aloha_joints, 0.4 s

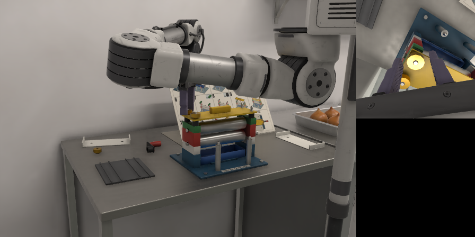R joints -36 96 76 130 -104 -97 88, 546 -174 173, 0 0 -100, -7 -100 0, 45. Torso joints 687. Base. Camera 266 776 400, 30 -92 -25, -95 -31 0
[-0.633, 1.679, 1.319, 2.277, -1.817, -1.690, 1.535, 0.41, 0.687, 0.000, 0.000, 0.000]

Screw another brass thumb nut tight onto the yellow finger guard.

[-0.625, 1.701, 1.277, 2.218, -1.854, -1.723, 1.533, 0.41, 0.687, 0.000, 0.000, 0.000]
